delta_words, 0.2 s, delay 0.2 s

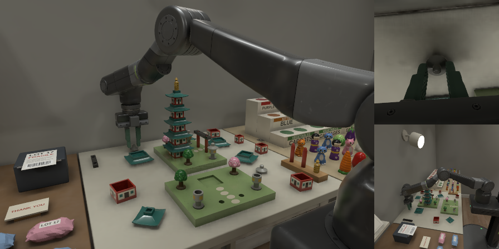R -206 306 857, -1 100 0, 89 1 45, 25. Base. Camera 333, 0 26 96, 100 2 0

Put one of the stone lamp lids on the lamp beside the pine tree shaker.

R right 0 tipaway 0 close 15 B500500500
